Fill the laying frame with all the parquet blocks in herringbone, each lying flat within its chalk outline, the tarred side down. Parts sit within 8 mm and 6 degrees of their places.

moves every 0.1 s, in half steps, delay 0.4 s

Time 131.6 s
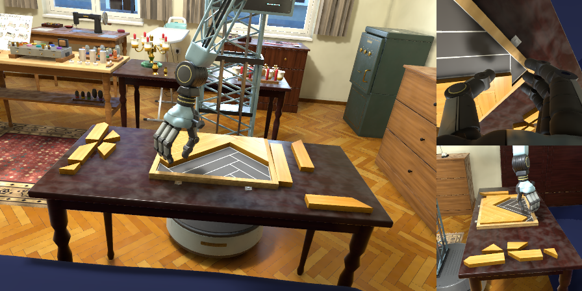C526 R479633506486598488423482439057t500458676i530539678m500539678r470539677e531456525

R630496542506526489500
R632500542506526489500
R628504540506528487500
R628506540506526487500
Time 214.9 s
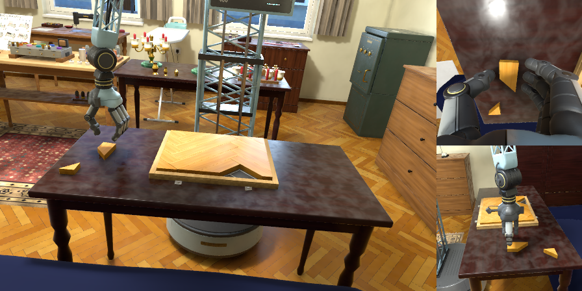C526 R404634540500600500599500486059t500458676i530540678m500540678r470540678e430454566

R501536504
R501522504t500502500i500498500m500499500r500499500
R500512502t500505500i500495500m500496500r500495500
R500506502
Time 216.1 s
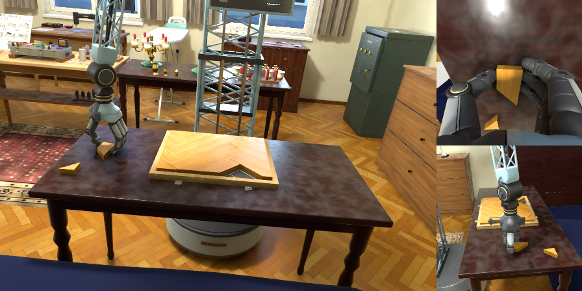C526 R403648539501600500599500487049t500463676i530532678m500535678r470534678e429467565

R500492502t500513496i500495499m500490498r500490498
R500476502t500513497m500489498
R506456501
R516442499500498500500
R537438492500492498500
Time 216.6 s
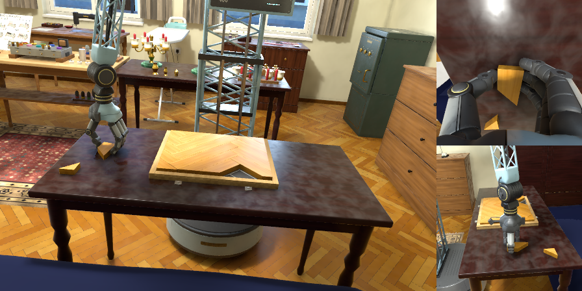C526 R403648539501600500599500487046t500466675i530527676m500536678r470535678e429466565

R566448483499486496500
R594462477499482494500
R615478472501476492500
R626488468500474490500e562494446
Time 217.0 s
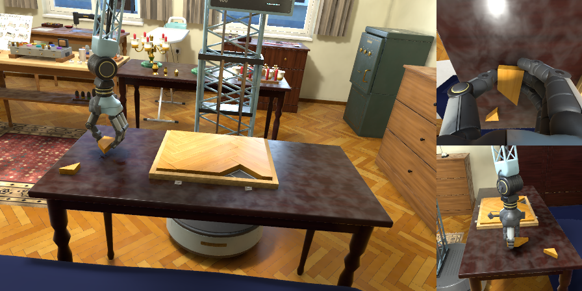C526 R406637538500600500599500488046t500466675i530524676m500536678r470535678e431455564

R628490465500472490500
R628492465500472490500t500511497i500501500m500490498
R626494468502472489500
R628498465502474489500
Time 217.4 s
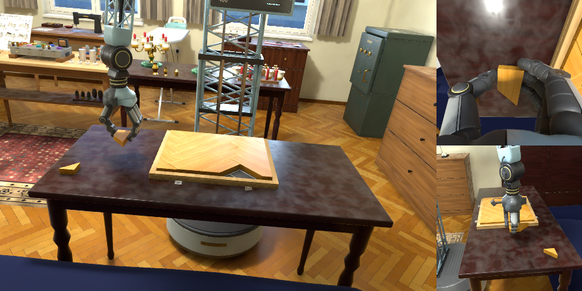C526 R427630532505600500600495504046t500466675i530524676m500536678r470535678e440447558

R628500463503474491500
R628502465503472491500e584520442
R628504467502472489500t500512497m500489498e583524446
R628508465502474489500e581530451
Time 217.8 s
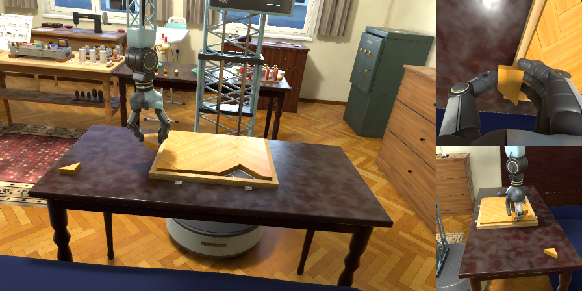C526 R451629526511599502597489521046t500466675i530525676m500536678r470535678e449446551

R626512466505474491500e584536452
R628512463505472491500
R628514465505472491500
R621516469503474493500
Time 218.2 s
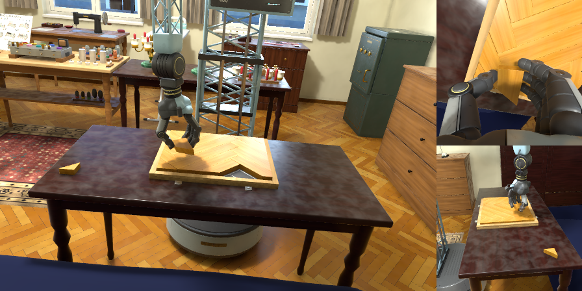C526 R479629517516598507590482540046t500466675i530525676m500536678r470535678e465446541

R613514470503478493500
R591512475503482495500
R566510483501488496500
R539504490500492498500e539526488
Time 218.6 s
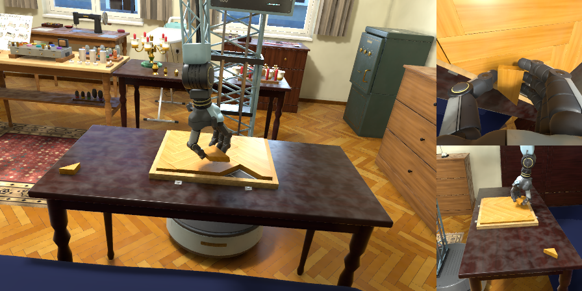C526 R510632509520597515577474559046t500466675i530525676m500536678r470535678e486453531

R516502497e525520492
Re507522495
hold
hold
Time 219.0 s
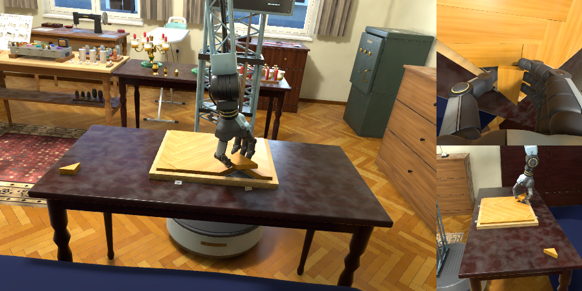C526 R528634504521596520569471567046t500466675i530525676m500536678r470535678e497457527

R501514506498500500500
R503526508496498503500
R503532506
R501526504t500509498m500492499r500492499
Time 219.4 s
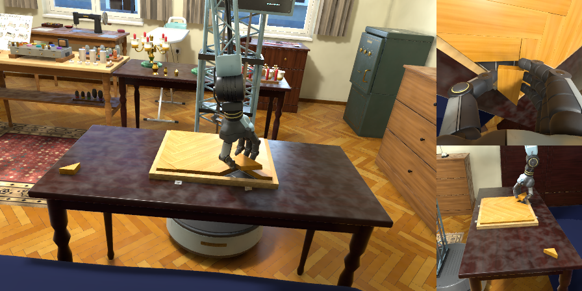C526 R529634504521596520568471568046t500466675i530525676m500536678r470535678e497457527

R497518505t500503499m500497499r500497499
R495512505t500499500m500501500r500501500
R497508505i500501500
R497504505t500499500i500502500m500501500r500501500
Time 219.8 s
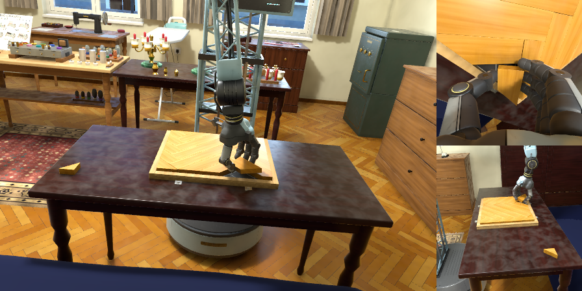C526 R529639504520596519568473569046t500466675i530525676m500536678r470535678e499462526

Rt500499500m500501500
Rt500497500i500504500m500503500r500503500
Rt500495500i500505500m500504500r500504500
Ri500506501m500503500r500503500
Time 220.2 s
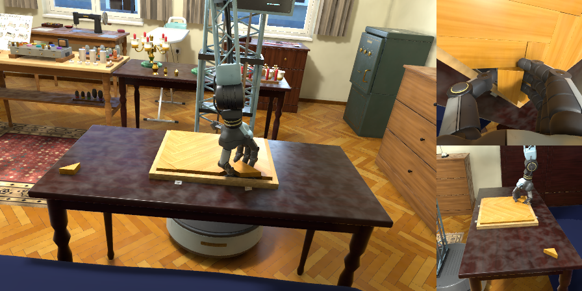C526 R528641505520596519568473569049t500465675i530525676m500537678r470536678e498463526

R500498502i500508501m500501500r500501500
R498486498i500507501m500499500
R497470494i500506501m500498500
R515462490498498502500
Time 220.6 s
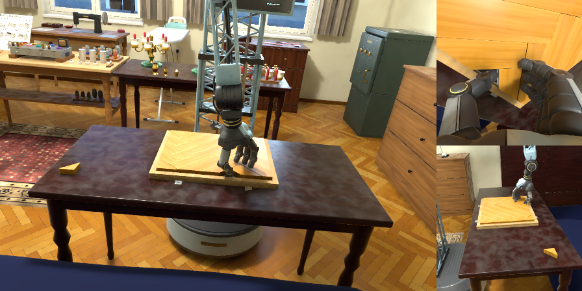C526 R528642505520596519568473569056t500461675i530530676m500540678r470539678e498463526

R540466485497498505500
R565482475493498507500
R570498471493498507500
R546502481495500505500
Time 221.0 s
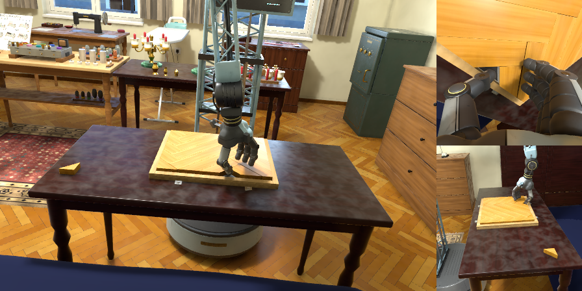C526 R528638504520596519568473569057t500460675i530537677m500540678r470540678e498460527

hold
R498500502
hold
R502504502
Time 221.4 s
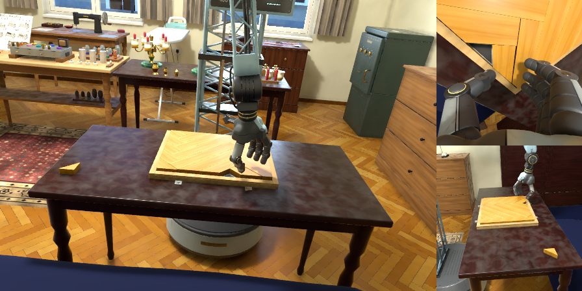C526 R541634498515598515568479571057t500460675i530538678m500539678r470540678e514455525

R501510504
R499518506
R499524504
R500524502
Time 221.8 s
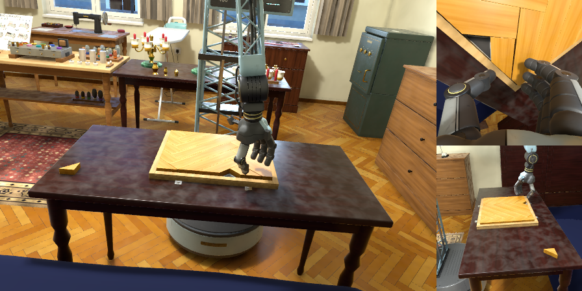C526 R541634498515598514568480570056t500460675i530538678m500539678r470540678e514455525

R500518502
R499510504500500500500e508526497
R499504508
R500502512
